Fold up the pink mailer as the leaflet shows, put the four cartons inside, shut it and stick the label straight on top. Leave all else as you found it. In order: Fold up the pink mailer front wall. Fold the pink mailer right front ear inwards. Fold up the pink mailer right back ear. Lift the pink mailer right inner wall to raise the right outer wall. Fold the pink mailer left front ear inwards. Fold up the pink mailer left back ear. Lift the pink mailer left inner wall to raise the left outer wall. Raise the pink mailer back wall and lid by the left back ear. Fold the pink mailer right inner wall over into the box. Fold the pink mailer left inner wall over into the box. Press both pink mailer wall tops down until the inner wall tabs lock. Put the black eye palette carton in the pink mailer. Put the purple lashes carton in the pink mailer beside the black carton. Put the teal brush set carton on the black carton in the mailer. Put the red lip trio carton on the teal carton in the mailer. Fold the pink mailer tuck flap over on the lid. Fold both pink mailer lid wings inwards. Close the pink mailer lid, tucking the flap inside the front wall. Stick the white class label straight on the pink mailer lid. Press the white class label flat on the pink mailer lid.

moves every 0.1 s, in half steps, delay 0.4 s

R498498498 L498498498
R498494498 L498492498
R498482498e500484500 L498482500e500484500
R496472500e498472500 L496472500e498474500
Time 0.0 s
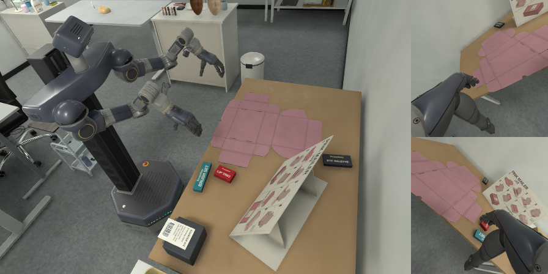C545 R455682446500600500597500475096t515488623i521606624m504606625r487607622l472604602e388680491 L483677542500600500403500525096t515512623i521394624m504394625r487393622l472396602e417676592

R496474500e498474500 L496474498e498474500
R496488498 L496486498
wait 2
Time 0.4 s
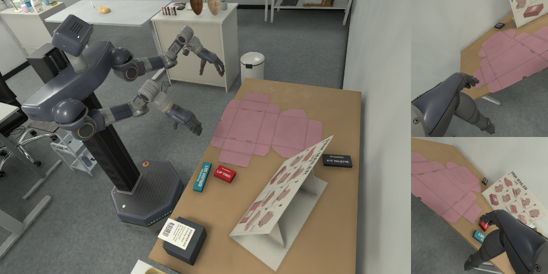C545 R455679446500600500597500475096t515488623i521606624m504606625r487607622l472604602e389679491 L484674542500600500403500525096t515512623i521394624m504394625r487393622l472396602e418674592

hold
hold
hold
R500496498500500498500
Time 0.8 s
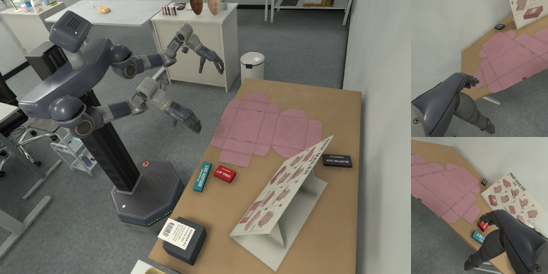C545 R455677446500600500597500475096t515488623i521606624m504606625r487607622l472604602e388675491 L483672542500600500403500525096t515512623i521394624m504394625r487393622l472396602e417670592

R508490499500498496500
R518480499499494492500e515502487
R526468498497490486500e521506479
R534458498495486482500e526506474
R542446499491484479500e532504468
R546440499489482477500e539506459
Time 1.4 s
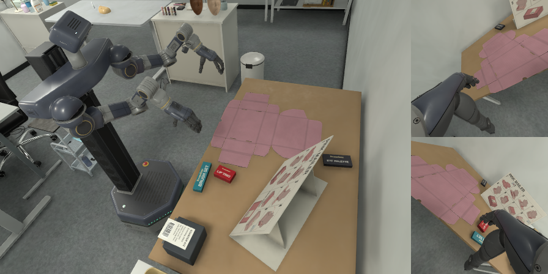C545 R456676446501600500597499476096t515488623i521606624m504606625r487607622l472604602e389675490 L483672542500600500403500525096t515512623i521394624m504394625r487393622l472396602e417670592

R548434501488478475500e541506453
R550430503484474473500e544506443
R550430505482470473500e544508435
R546438507478468476500e543508427
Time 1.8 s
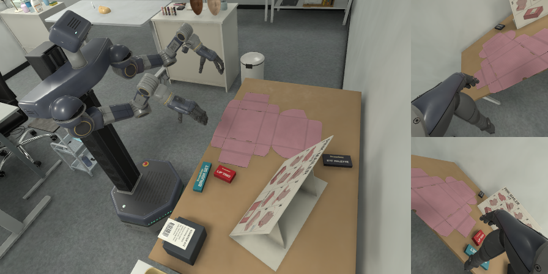C545 R464667445514599496598486486096t515488623i521606624m504606625r487607622l472604602e395676485 L483672542500600500403500525096t515512623i521394624m504394625r487393622l472396602e417670592

R543446511475468480500e539508420
R539458513473466484500e536508410
R535474510473464488500e533506402
R534494504472464494500e525506395
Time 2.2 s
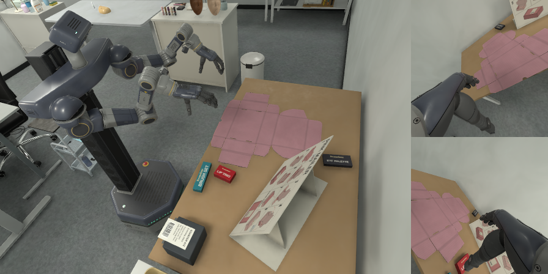C545 R477652446534593489594467508096t515488623i521606624m504606625r487607622l472604602e404677473 L483672542500600500403500525096t515512623i521394624m504394625r487393622l472396602e417670592

R530514498472464500500e517504391
R525534490474466506500e507504388
R517550479477470512500e499500388
R510560465481474517500e492494387
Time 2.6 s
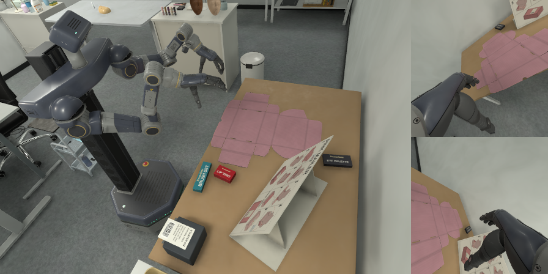C545 R487642449548585480584462539096t515488623i521606624m504606625r487607622l472604602e413678453 L483672542500600500403500525096t515512623i521394624m504394625r487393622l472396602e417670592

R505566452485476519500e481492389
R498570440489480519500e475490394
R491570429493486522500e467488398
R483568425497490522500e462484405
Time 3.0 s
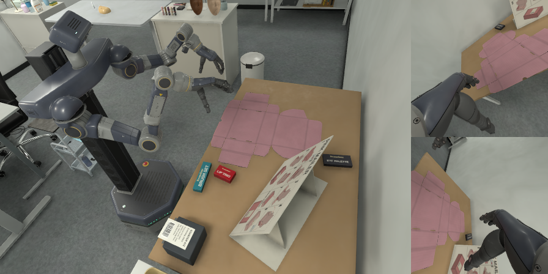C545 R493649447550583475572477565096t515488623i521606624m504606625r487607622l472604602e415678429 L483672542500600500403500525096t515512623i521394624m504394625r487393622l472396602e417670592

R477568420501494522500e458484413
R473566420503498522500e455484423
R469560420505500522500e454484433
R465554423507502520500e456484441
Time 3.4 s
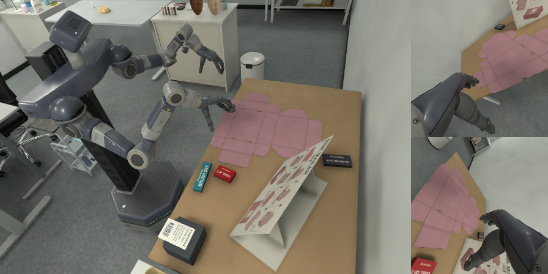C545 R493665434540587473564495577096t515488623i521606624m504606625r487607622l472604602e410676405 L483672542500600500403500525096t515512623i521394624m504394625r487393622l472396602e417670592

R464550431509504519500e455486449
R466544440509506517500e461484457 L498498500
R467536448507506513500e464488466
R471530456505504510500e472490474
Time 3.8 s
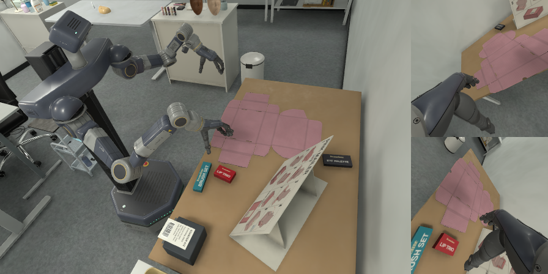C545 R487680417525593474562505578096t515488623i521606624m504606625r487607622l472604602e400672388 L483672542500600500403500525096t515512623i521394624m504394625r487393622l472396602e417670592

R478522466505504508500e479494483
R486514477504504506500e489496491
R491506489e494498496
hold
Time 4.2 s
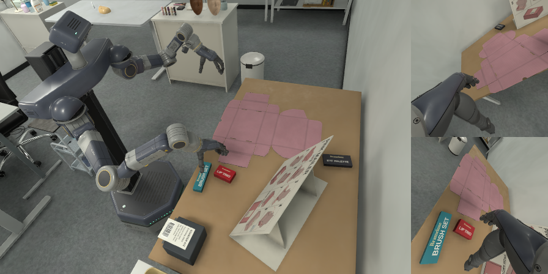C545 R479690403512597479564508576096t515488623i521606624m504606625r487607622l472604602e390669377 L483672542500600500403500525096t515512623i521394624m504394625r487393622l472396602e417670592

hold
hold
R498498500
hold
